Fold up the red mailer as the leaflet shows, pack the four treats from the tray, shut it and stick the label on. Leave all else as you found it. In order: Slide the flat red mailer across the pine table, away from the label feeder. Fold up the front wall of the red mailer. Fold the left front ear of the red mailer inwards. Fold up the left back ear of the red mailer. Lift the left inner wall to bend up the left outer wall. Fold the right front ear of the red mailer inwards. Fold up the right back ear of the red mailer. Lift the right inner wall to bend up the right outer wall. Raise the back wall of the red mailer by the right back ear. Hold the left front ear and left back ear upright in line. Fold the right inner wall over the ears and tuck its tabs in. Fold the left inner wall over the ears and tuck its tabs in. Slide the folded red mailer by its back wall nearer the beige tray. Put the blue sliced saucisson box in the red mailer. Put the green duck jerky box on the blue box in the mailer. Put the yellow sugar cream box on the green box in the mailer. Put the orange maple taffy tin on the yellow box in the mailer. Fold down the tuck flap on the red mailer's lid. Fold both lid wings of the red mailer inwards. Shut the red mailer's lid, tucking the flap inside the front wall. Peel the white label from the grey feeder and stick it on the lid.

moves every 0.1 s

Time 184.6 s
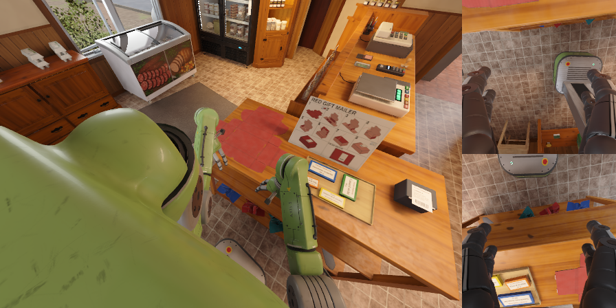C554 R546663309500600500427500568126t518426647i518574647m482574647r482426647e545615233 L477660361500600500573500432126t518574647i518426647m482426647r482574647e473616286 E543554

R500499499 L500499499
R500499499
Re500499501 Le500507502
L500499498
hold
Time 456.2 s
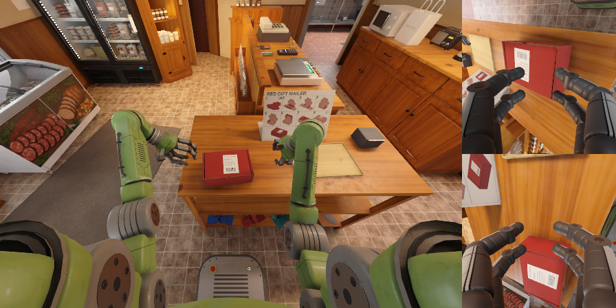C552 R556639360496591542510542410040t519472647i518528647m482528647r482472647e552624269 L456634351561579503422561492040t519529647i518472647m482472647r482528647e439604278 E500552

hold
R500499498501500500500
hold
hold
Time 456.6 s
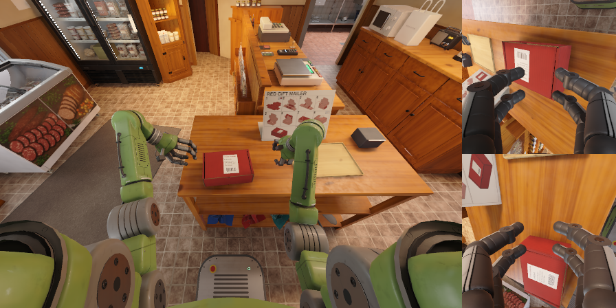C552 R556639360496591542510542410040t519472647i518528647m482528647r482472647e552624269 L456634351561579503422561492040t519529647i518472647m482472647r482528647e440604278 E500552

hold
R500499499
hold
hold
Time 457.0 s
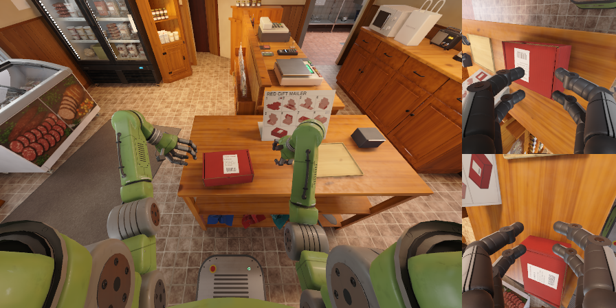C552 R556639360496591542510542410040t519472647i518528647m482528647r482472647e552624269 L456634351561579503422561492040t519529647i518472647m482472647r482528647e440604278 E500552

hold
hold
hold
hold
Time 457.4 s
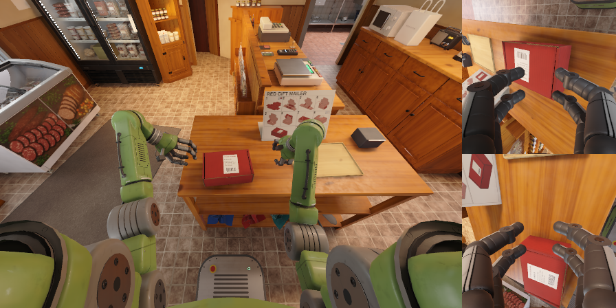C552 R556639360496591542510542410040t519472647i518528647m482528647r482472647e552624269 L456634351561579503422561492040t519529647i518472647m482472647r482528647e439604278 E500552

done
